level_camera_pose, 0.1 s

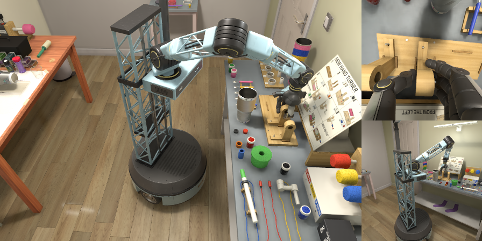R 541 1022 1071, -1 100 6, 4 -6 100, 25, tips 0 -23 175, 30 17 176, 0 26 178, -30 22 178. Base. Camera 1132, -2 70 71, 100 3 0
R635756518499600506504494600025t500500500i500500500m500500500r500500500 B500500500

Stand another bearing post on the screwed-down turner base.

R635758518499600506504494600010t500509497m500488497r500493498
